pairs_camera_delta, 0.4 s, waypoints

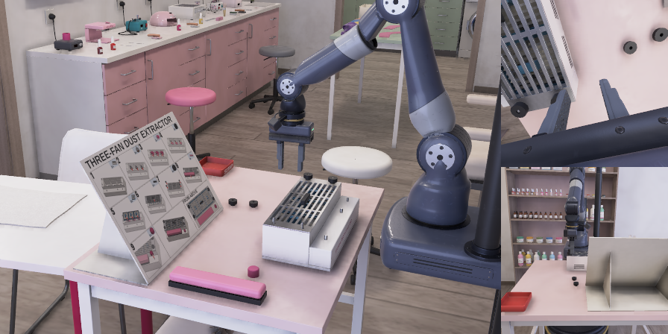R 108 -4 1668, 0 94 35, -95 -11 29, 43. Base. Camera 718, 2 -94 -35

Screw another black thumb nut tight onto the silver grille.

position x=-41 y=+9 z=+11 rotation rx=+0.6 ry=-36.0 rz=-13.3 | base forward=+0 left=+0 turn_left=+0.0
